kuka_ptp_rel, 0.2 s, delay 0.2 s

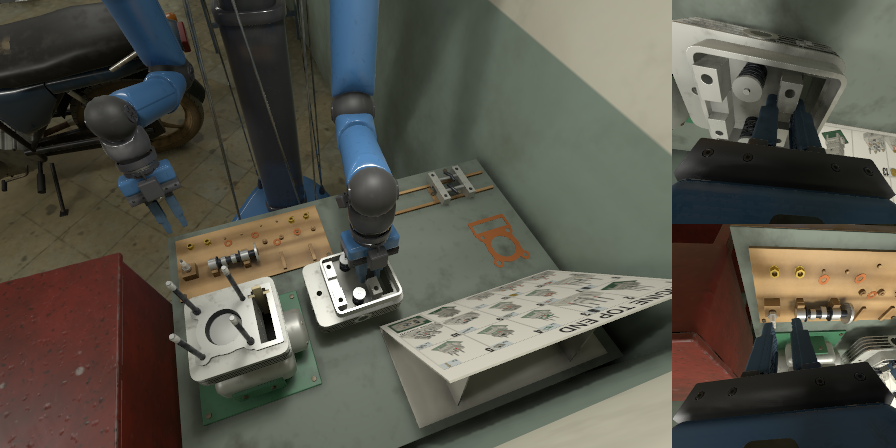R joints 5 -22 138 11 -95 -25, 368 -197 118, 39 16 -91, -38 92 0, 21. L joints -5 12 102 -2 -106 15, 524 183 88, 14 3 -99, -18 98 0, 19. Torso joints 666. Base. Camera 803 73 714, -54 9 -84, 15 99 1

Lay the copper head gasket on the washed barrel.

R: PTP_REL {A1 0.08, A2 0.07, A3 -0.09, A4 0.05, A5 -0.02, A6 -0.06}
L: PTP_REL {A1 -0.02, A2 -0.30, A3 -1.71, A4 0.10, A5 1.90, A6 0.03}
L: GRIP(0.0)
